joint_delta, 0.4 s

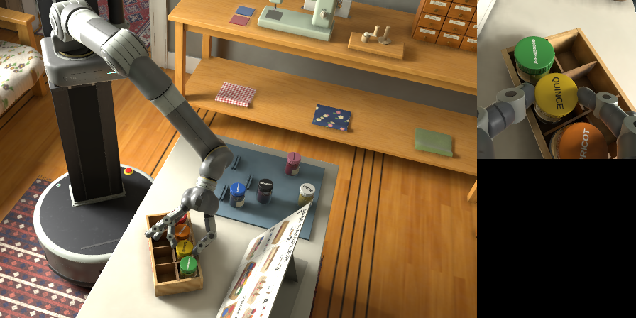R joints -12 72 28 81 102 -77 61, 745 177 866, 57 -50 -65, -58 -81 11, 43, tips 0 -35 176, 30 108 170, 0 32 178, -30 95 177. Torso joints 855. Base. Camera 1603 -92 2087, -65 31 -69, 35 93 8

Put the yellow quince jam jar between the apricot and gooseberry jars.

R500501500499499501499505t500497500i500500500m500504500r500500500 B500500500
